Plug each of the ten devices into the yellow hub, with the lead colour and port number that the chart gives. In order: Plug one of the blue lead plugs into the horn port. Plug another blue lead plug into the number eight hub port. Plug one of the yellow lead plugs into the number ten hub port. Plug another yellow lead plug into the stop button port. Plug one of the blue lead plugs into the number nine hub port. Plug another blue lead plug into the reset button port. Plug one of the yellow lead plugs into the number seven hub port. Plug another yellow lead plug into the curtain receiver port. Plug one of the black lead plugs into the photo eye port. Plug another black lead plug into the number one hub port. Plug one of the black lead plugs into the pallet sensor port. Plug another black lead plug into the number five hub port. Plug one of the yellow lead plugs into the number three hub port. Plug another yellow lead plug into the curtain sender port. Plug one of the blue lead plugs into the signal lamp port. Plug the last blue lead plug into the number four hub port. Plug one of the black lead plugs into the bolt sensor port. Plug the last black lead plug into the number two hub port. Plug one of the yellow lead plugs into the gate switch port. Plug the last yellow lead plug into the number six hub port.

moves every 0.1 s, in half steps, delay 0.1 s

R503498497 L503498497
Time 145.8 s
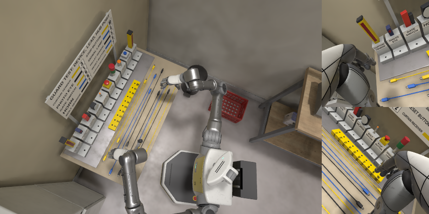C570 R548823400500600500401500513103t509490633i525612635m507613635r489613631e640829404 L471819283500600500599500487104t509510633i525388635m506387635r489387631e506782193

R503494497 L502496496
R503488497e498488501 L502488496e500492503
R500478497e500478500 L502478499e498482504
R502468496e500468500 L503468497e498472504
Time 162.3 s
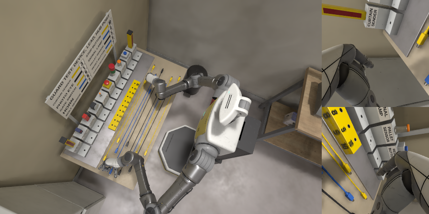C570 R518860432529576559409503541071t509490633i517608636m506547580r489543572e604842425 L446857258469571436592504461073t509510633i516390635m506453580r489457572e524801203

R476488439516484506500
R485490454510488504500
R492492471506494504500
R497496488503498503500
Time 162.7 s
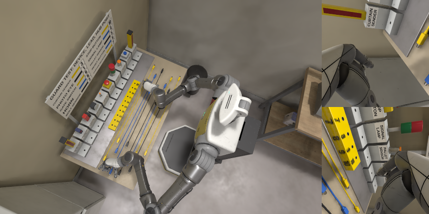C570 R513857421520571568405496532071t509490633i517608636m506547580r489543572e599843422 L447857258469571436592504461073t509510633i516390635m506453580r489457572e524801203

hold
hold
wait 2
R504498500
R505498502
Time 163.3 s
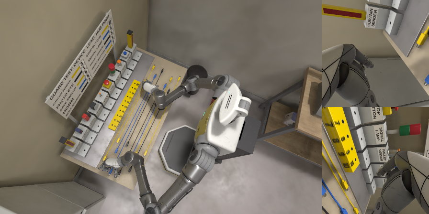C570 R513857421520570568405496532071t509490633i517608636m506547580r489543572e599843421 L447857258469571436592504461073t509510633i516390635m506453580r489457572e524801203

R506498504
hold
R503498501
hold
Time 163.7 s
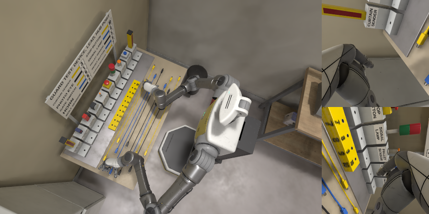C570 R513857421520570568405496532071t509490633i517608636m506547580r489543572e600843422 L447857258469571436592504461073t509510633i516390635m506453580r489457572e524801203

R503504501t500504501i499501500 L503502501t501496501i500502501
R503524501t501507501i499497500 L503524501t501493501i500505501
R503548501t502510501i500494500 L505548502t502490500i500508500
R503566501498498501500t502511500i500491500e516506497 L505564502t502490500i500510500
R502574499498498501500t501509500i500491500e516506497 L503572503t502490500i500510500
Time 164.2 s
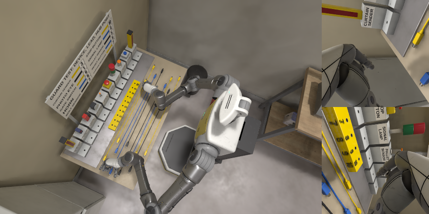C570 R513862421520570568405496532062t510497634i516604636m506547580r489543572e601844421 L447863258470571436592504461063t510503634i516395636m506453580r489457572e525804205

R503564501t502509500i500490500 L503562503t502490500i500510500
R503546501t502509500i500490500 L503544501t502489500i500511500
R504522500t502510500i500491500 L504522500t502489500i500510500
R504506500t502509500i500491500 Lt502489500i500510500
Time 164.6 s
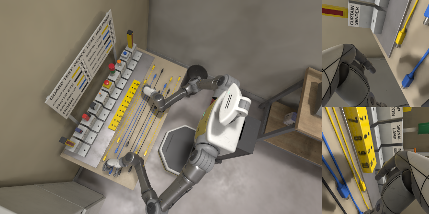C570 R513876421520571568405496532044t512509634i516592636m506547580r489543572e604846420 L447876258470571436592504461043t512490634i516409636m506453580r489457572e526811208

Rt502509500i500490500 Lt502490500i500510500
Rt501508500i500494500 Lt501492500i500505499
Rt501507500i500494500 Lt500504500i500502500
Rt499501500i500493499r500500499 Lt500496499i501510498m500500499r500500499
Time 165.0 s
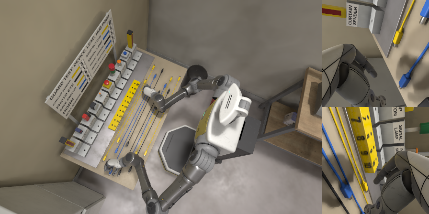C570 R513877421519571568405496532026t514521634i516581636m506547580r489543572e605846420 L447877258469571436592504461024t514477634i517420635m507453580r489457572e527812208

Rt501512497i502481496m500500497r500500497 L501496502t500501500i500501500m500500501r500500499
Rt500500499i500499500m500501500r501500500 L502496504t500496500i499501500m500500501r499500500
Rt500503500i499500500r500500501 Lt500495500i500504500m500500501r499500500
Rt499496501i498509501 Lt501484497i502517496m500500497r500500497
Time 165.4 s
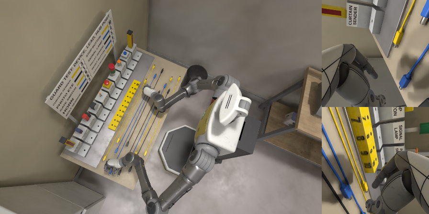C570 R513877421519571568405496532012t515528633i518568634m506547578r489543570e605846420 L447877258469571436592504461023t514478634i517423635m507453580r489457571e527812208

Ri499504500m500500501 Lt500499500i500499500m500500499r501500500
Ri500501500 Li499496501m500500501
R503520503500504500500t500503500i500496500 L503518501t499504502i498495503m500500502
R506552504500512500500t501505500i500496500 L500550500t500498501i499502501e500522520
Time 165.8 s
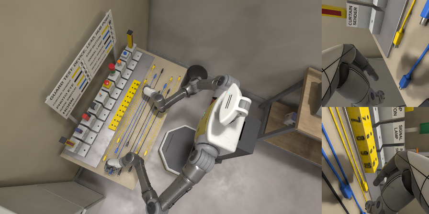C570 R513877421519571568405496532021t514525634i516576635m506547580r489543571e605846420 L447877259469571436592504461016t515472633i517427635m507453579r489457570e527812208

R506562504501512502500i500496500 L500562500t501495500i500505500
R503552503501508502500t501503500i500496500 L498552501t501494500i500507500
R504538500500502500500t501503500i500496500 L503538501t501495500
R504524500i500496500 L503522503i501506500
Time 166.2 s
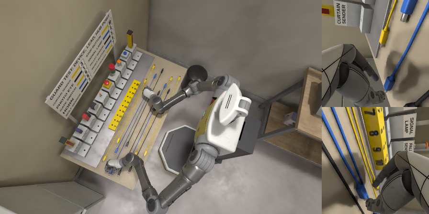C570 R514888422524571567408495538013t515529634i517572635m506547580r489543571e604848415 L446888258470571436592504461011t515469634i516431636m507453580r490457571e527817212

R504514500t500503500i500496500 L503510501t501496500i501507499
Rt500503500i500496500 Lt501496500i501507500
Ri500496500 Lt500498500i500501500
Rt500503500i500495500 Lt501488496i502513495m500500498r500500499
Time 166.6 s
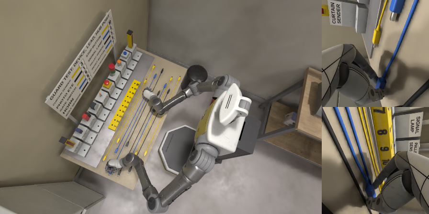C570 R514892422524570567408496538008t516532634i517566635m506547580r489543571e605848414 L446892259469571436592504461004t516465635i517437637m507453580r490457571e528819214

Rt500504500i500495500 Lt503476490i505525488m500500496r500500497
Ri501495500 Lt504467485i507533483
Rt501505500i501494500 L503498501t503468486i506531484m500500497r500500497
Rt500507498i501492497 Lt503468486m500500497r500500497
